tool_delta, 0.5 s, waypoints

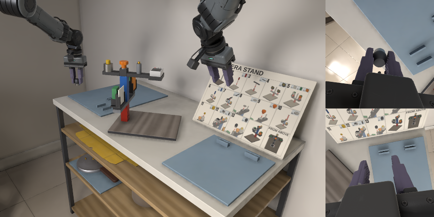R 207 234 811, 38 85 37, 69 0 -72, 43. L -405 384 1207, 0 100 1, 100 0 -8, 25. Base. Camera 511, 2 39 92, 100 -4 0

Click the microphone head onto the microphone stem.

R500500500 L431637370499500506476 B500500500
